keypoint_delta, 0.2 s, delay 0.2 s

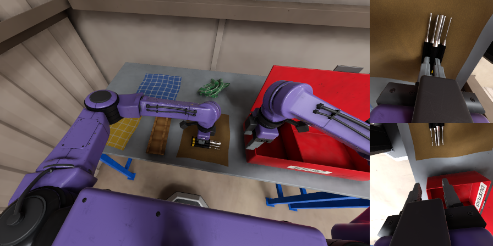R 237 433 220, 0 100 0, 13 0 99, 50. L 81 571 286, 0 100 0, -19 0 -98, 12. Base. Head 9 56. Camera 604, 0 83 56, 100 0 0

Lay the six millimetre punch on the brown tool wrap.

R500500500500500504499500495 L500508501501499505499499496 B500500500 E500499
